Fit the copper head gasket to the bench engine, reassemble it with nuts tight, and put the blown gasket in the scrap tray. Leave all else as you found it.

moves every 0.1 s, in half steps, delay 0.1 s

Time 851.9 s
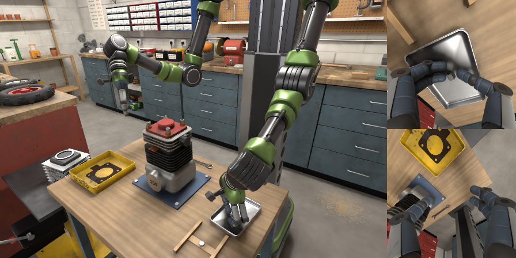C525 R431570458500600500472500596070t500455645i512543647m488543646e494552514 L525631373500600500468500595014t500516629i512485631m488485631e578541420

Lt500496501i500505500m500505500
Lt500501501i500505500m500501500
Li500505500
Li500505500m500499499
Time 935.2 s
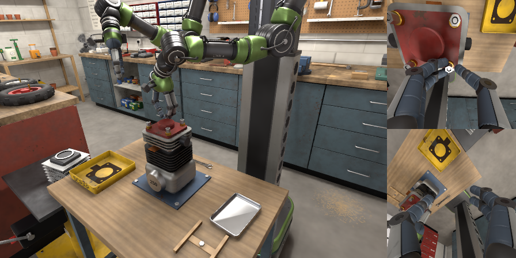C525 R431536458500600500472500596070t500455645i512543647m488543646e494517514 L473569433500600500422500563010t500514646i512486646m488486647e569512450

Lt500495500i500505500m500506499
Lt500495500i500505500m500507499
L503498501500502500500t500496498i500503499m500506498
L503500501500520500500t500489494i500508496m500511495
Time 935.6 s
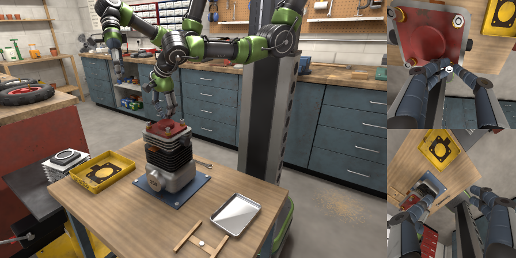C525 R431535458500600500472500596070t500455645i512543647m488543646e494517514 L473568433500600500420500560003t500510646i512489647m488489648e569512450

L503500503500540500500t500483490i500514493m500516492
L503500503500558500500t500484491
L503498503501564502500t500486493i500512495m500514494
L505498502501566502500t500485492i500514494m500515493
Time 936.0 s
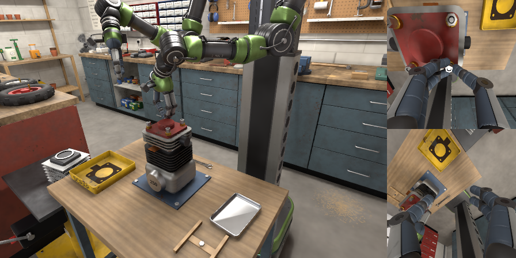C525 R431536458500600500472500596070t500455645i512543647m488543646e494517514 L473569433501600499431501572002t500508645i512489647m488490647e567511449

L504498500501564502500t500483491i500516492m500516492
L502498499503546501500i500517492m500515493
L502498499m500514493
L501496497501510502500
